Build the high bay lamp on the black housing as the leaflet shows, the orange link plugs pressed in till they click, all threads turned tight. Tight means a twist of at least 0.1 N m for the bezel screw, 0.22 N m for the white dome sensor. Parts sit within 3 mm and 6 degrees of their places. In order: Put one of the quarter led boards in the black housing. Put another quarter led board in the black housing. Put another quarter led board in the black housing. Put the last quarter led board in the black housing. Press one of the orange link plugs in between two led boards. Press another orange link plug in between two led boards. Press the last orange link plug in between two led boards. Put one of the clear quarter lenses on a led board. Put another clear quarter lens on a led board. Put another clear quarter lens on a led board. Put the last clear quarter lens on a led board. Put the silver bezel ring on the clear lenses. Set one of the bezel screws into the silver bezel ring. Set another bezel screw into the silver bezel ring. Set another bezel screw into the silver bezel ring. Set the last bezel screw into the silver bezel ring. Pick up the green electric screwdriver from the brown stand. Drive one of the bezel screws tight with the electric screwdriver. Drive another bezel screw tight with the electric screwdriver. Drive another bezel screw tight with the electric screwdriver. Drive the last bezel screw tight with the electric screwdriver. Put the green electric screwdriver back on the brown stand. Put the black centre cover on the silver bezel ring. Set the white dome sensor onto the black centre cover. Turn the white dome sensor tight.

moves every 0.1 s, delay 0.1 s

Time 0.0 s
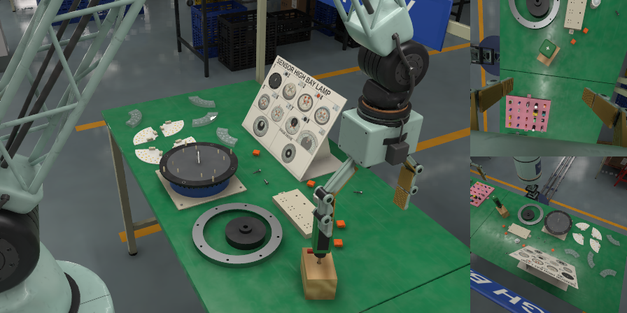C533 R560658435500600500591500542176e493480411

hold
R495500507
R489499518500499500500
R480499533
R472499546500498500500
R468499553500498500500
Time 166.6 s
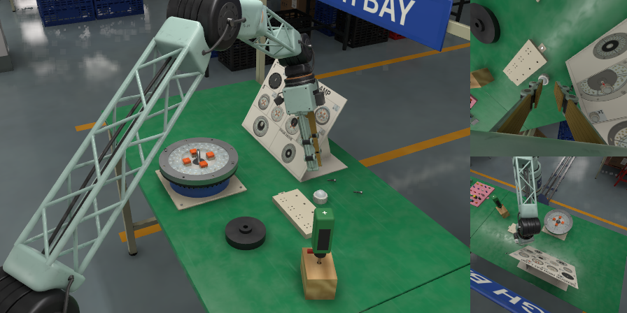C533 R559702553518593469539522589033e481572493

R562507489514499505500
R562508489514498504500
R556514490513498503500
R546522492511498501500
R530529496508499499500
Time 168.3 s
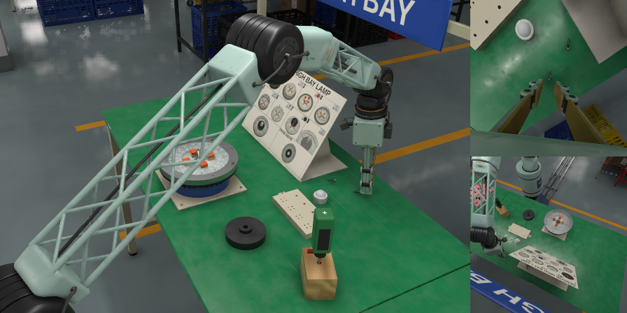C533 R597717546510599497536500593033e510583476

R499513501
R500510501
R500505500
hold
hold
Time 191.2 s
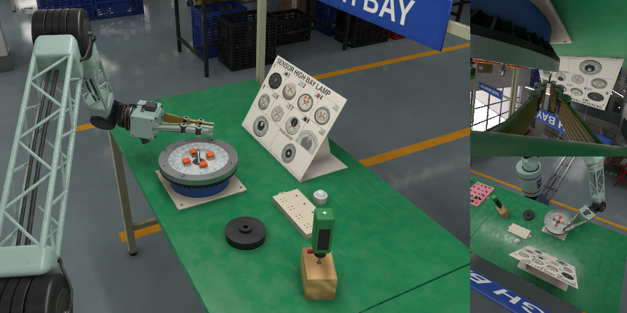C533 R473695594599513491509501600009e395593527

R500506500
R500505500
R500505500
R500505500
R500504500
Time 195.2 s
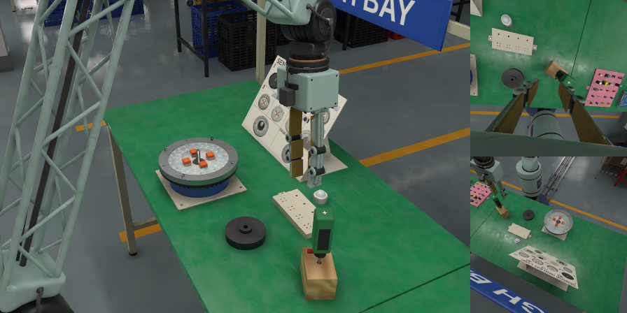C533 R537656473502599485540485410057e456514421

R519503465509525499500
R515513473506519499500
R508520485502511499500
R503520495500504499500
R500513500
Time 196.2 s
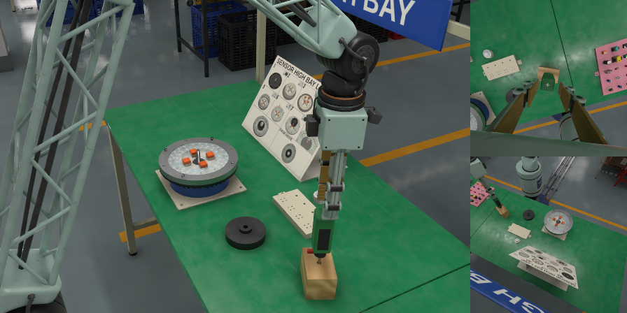C533 R546662456500600500500500400057e460512409

R500502500
R500510501
R500520502
R500532502500501500500
R499539501
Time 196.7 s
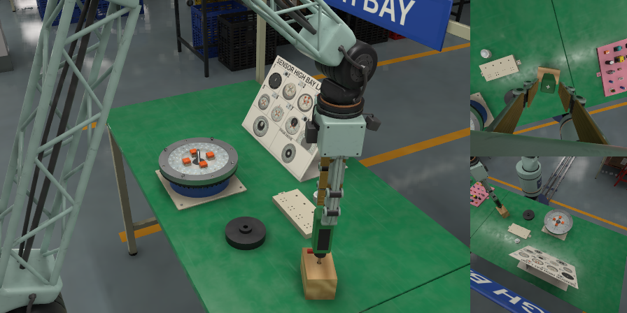C533 R546668457500600500500500400057e462513411

R500535500
R500525499
R500512500
R499504500
hold
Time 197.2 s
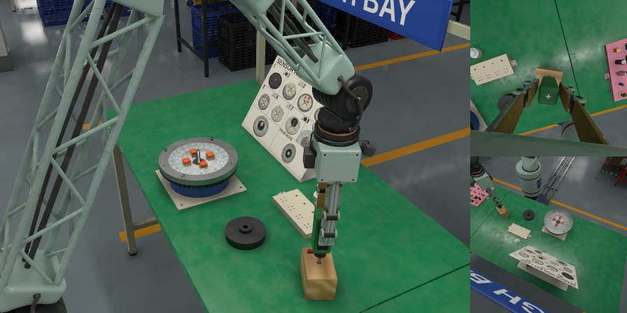C533 R546682457500600500499500400057e470517415

R500500500500500500460
R500500500500500500460
R500500500500500500460
R500500500500500500460
R500500500500500500460
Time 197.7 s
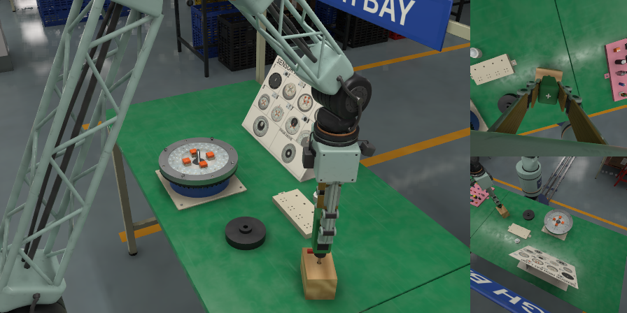C533 R546682457500600500499500400041e470517415

R500500500500500500490
R500500500500500500490
R500500500500500500490
hold
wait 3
R500487500
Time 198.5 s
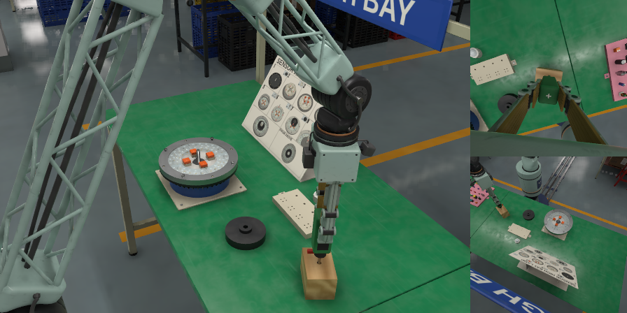C533 R546682457500600500499500400041e470517415

R500471500
R500452500
R500443503
R494448512
R487461524
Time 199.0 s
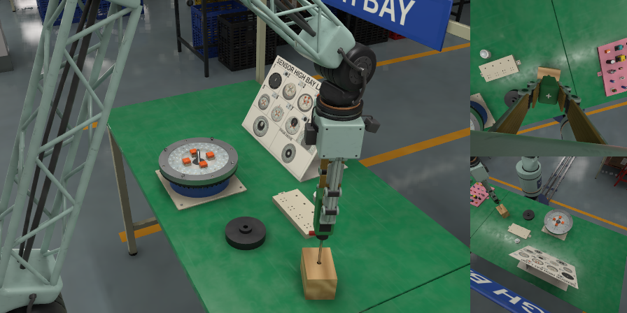C533 R546664457500600500499500400041e461513410

R480478540
R474488551
R470494558
R469495557
R470495558
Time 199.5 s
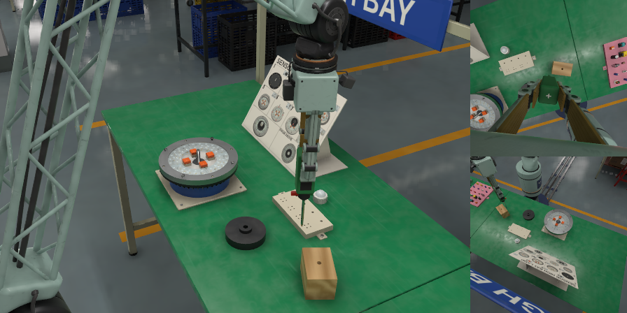C533 R535652479501600498499498400041e452511417

R470495557
R470494558
R470494558
R470495558
R470495558
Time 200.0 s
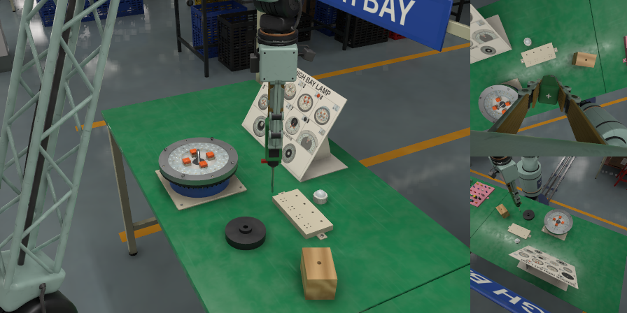C533 R519650510501600498499498400041e449514430

R470495558
R470495558
R470495558503500502500
R472497556
R476506547
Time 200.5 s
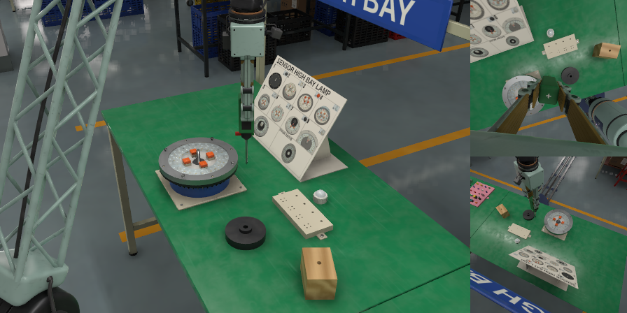C533 R503647540500600498499498400041e446520447

R482516536
R490522521502500501500
R496521508
R500514501
hold
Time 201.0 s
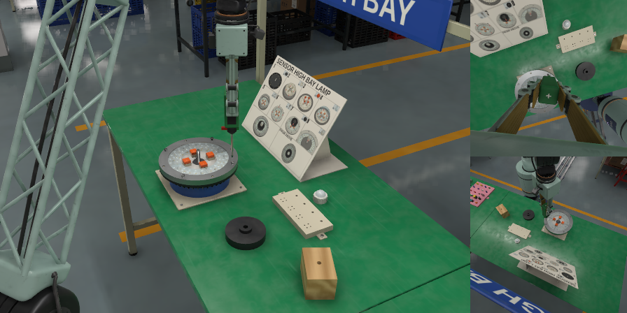C533 R494655557499600499499499400041e446527460

R501500499
hold
hold
hold
hold
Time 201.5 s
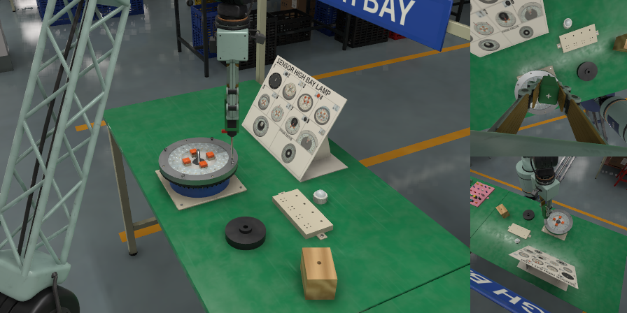C533 R494657557499600500499500400041e446527459

R501502499
R501504499
R501505499
R500504500
R500503500
R500504500
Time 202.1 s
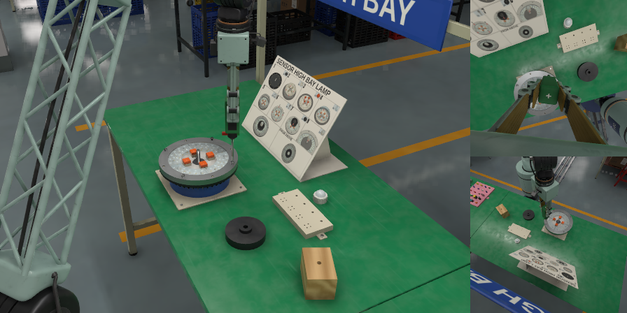C533 R495658556499600500499500400041e447527460

hold
hold
R500505500
hold
hold
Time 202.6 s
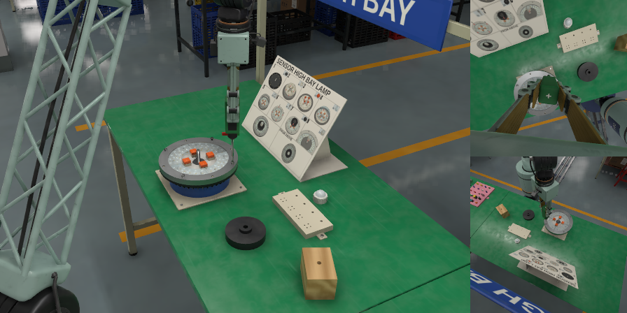C533 R495659556499600500499500400041e447527460

hold
hold
R500505500
hold
hold
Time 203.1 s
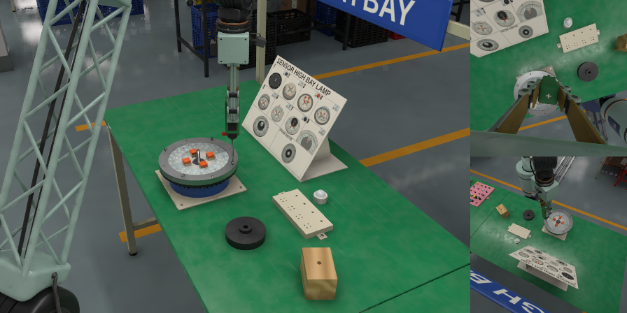C533 R495659556499600500499500400041e447527460

hold
hold
R500505500
hold
hold
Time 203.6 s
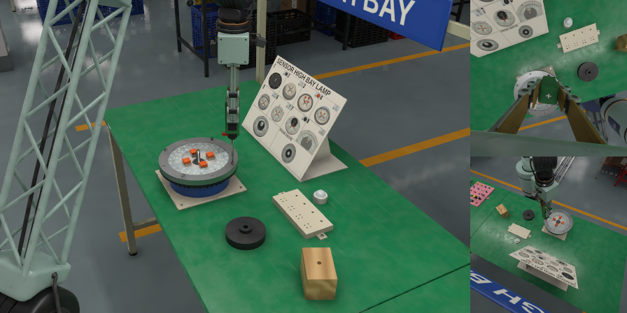C533 R495659556499600500499500400041e447527460

R500505499
hold
R500505500
hold
R500505500
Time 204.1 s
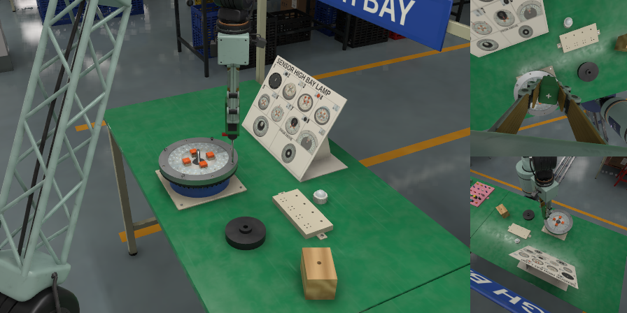C533 R495659556499600500499500400041e447527460

hold
hold
R500506500
hold
hold
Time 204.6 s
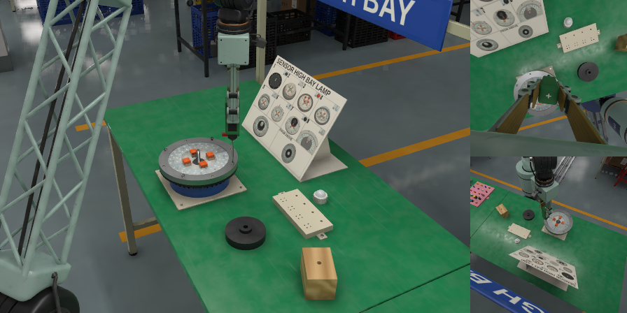C533 R495659556499600500499500400041e447527460

hold
R500506500
hold
R500506500
hold
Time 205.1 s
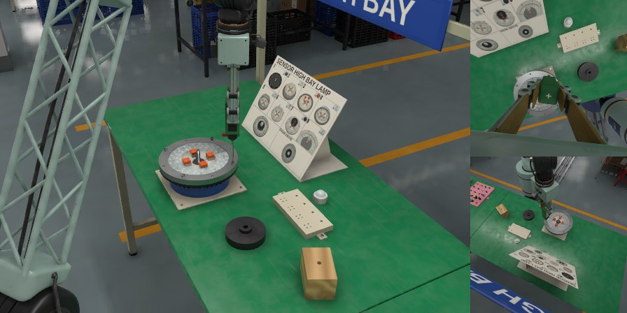C533 R495659556499600500499500400041e447527460

R500506499
hold
R500506500
R500506500
R500507500
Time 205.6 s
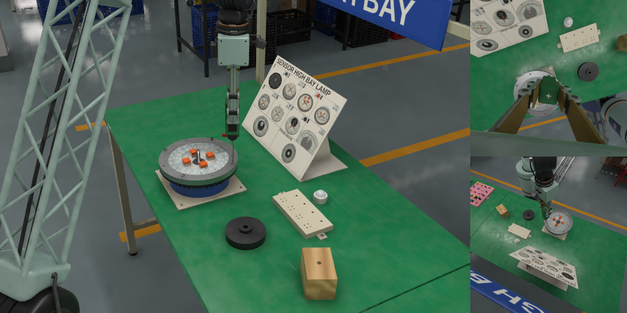C533 R495660556499600500499500400041e447527460

hold
R500505500
hold
hold
hold
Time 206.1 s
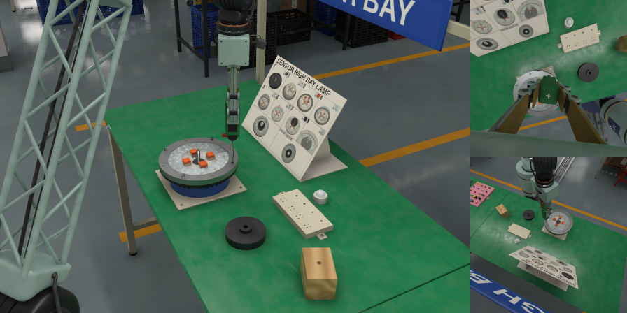C533 R495660556499600500500500400041e447527460

R500506500
hold
hold
R500505499
hold
hold
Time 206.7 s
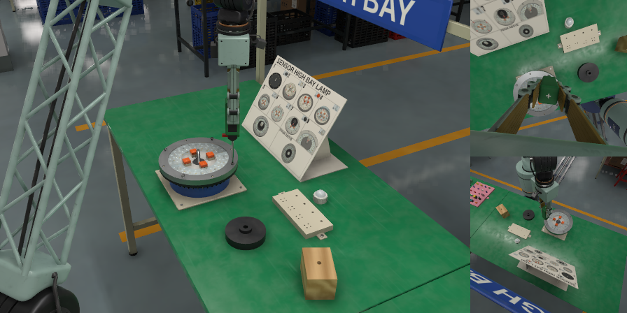C533 R495660556499600500500500400041e447527460

R500500500
R500495500
R500489500
R500483500
R499474502
R497473506
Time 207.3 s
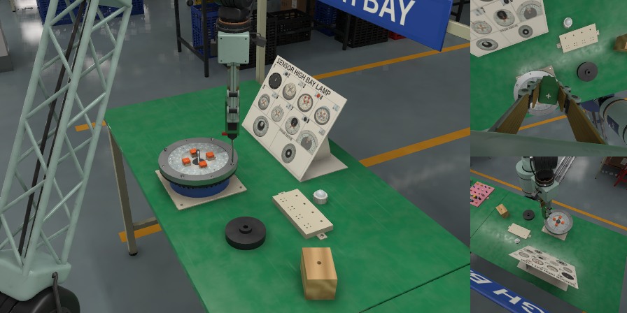C533 R495657556499600500499500400041e446527460

R492477517
R486481529
R480490542
R477498550
R476503554
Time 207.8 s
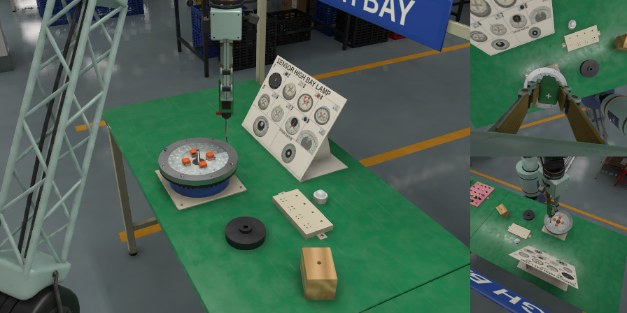C533 R489646568499600499499499400041e444529465

R476505551
R480512541
R486521529
R494524515
R498520505
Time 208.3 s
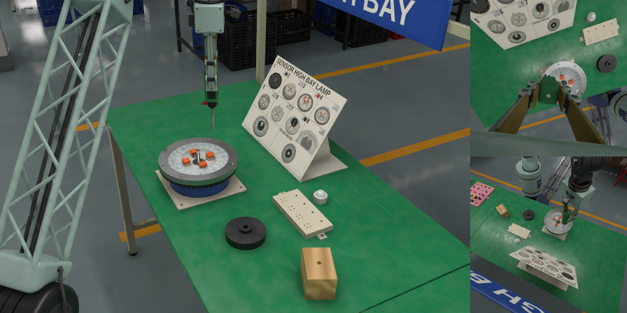C533 R478651592499600498499498400041e441542484

R499511500
R500503500
hold
hold
R500500499
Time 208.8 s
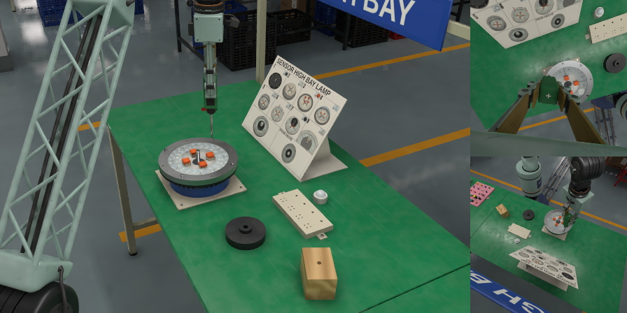C533 R478657593499600500499500400041e442543485

hold
hold
hold
R500500500
R500502499
R500504499
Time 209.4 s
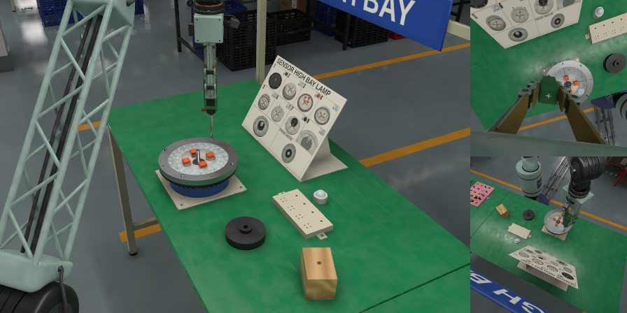C533 R478658593499600500499500400041e442543485

R500503499
R500503499
R500504500
hold
R499505500
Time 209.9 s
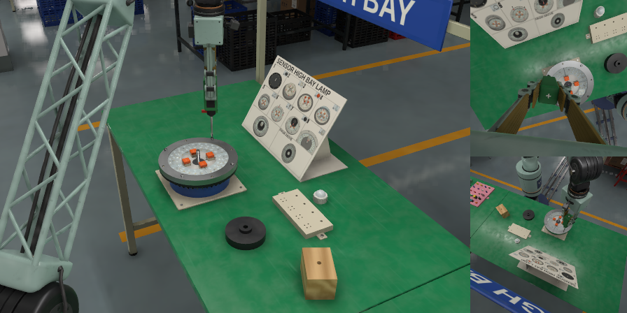C533 R478658593499600500499500400041e442543485

R499506499
hold
R500506500
hold
R500506500
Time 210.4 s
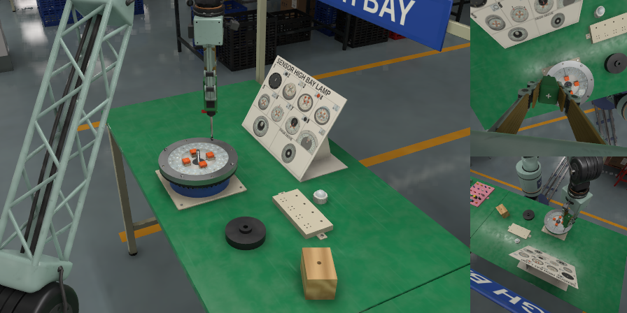C533 R478659593499600501499501400041e442543484

hold
R500506500
hold
R500507500
hold
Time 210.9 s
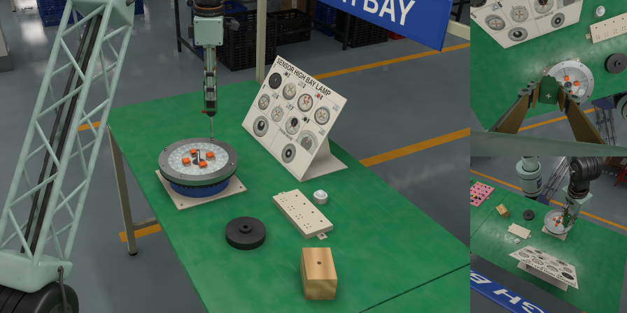C533 R478659593499600500499500400041e442543485

hold
hold
hold
hold
hold
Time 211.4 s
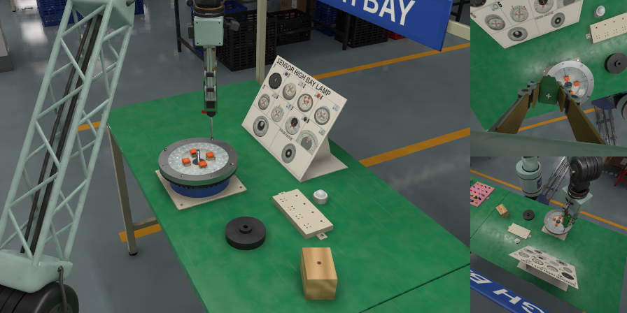C533 R478659593499600500499500400041e442543485

R500507500
hold
hold
hold
hold
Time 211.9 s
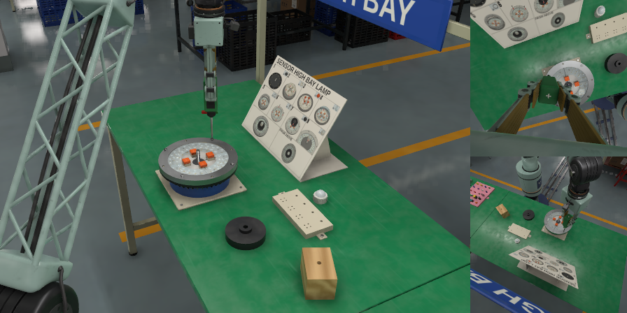C533 R478659593499600500499500400041e442544485

hold
hold
R500507499
hold
hold
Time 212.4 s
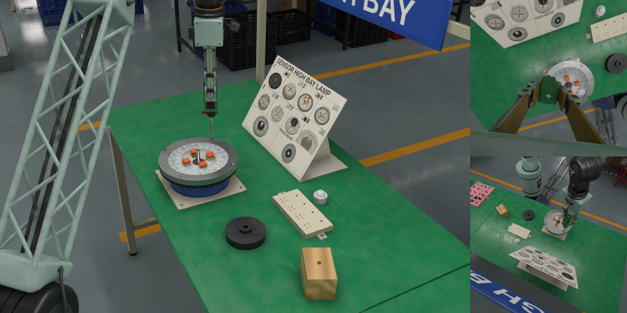C533 R478660593499600501499501400041e442543485

hold
hold
hold
R499506500
R499507500
